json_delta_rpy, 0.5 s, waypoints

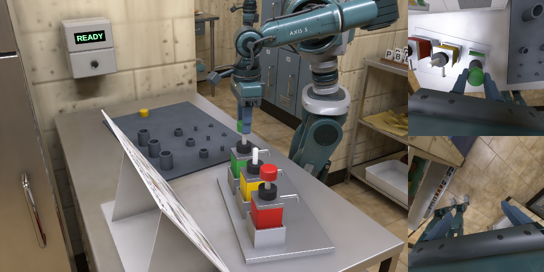R 331 -382 1087, 0 0 -100, 0 -100 0, 110. L 197 604 1081, 1 1 -100, 40 -92 0, 35. Base. Camera 74 1440 1475, 24 -86 -45, -97 -25 -2

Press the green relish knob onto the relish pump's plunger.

{"right": {"position": {"x": 1.0, "y": 2.8, "z": 1.0}, "rotation": {"roll": -0.1, "pitch": 0.0, "yaw": 0.0}}, "left": {"position": {"x": -0.2, "y": 1.4, "z": -1.4}, "rotation": {"roll": -0.4, "pitch": 0.6, "yaw": 0.7}, "grip": 0.22}, "base": {"forward": 0.1, "left": -0.1, "turn_left": 0.0}}
